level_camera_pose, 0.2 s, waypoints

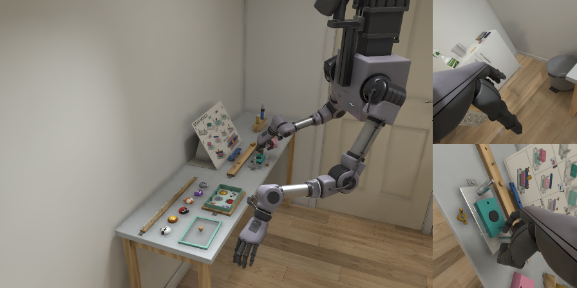R 275 996 1983, 19 93 31, -98 18 7, 12, tips 15 28 109, 23 68 112, 5 43 74, -11 40 66, -27 38 59. L 96 931 1041, -2 100 0, 66 1 75, 96, tips 15 12 123, 26 -105 124, 5 -106 125, -16 -106 122, -40 -102 103. Base. Camera 1048, -1 43 90, 100 2 0
R569749746519593531402518507012t500500500i500500500m500500500r500500500l500500500 L524733510498600500566501575096t500500500i500500500m500500500r500500500l500500500 B500500500

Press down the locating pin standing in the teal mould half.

R569747746519593531402518507015i501506502
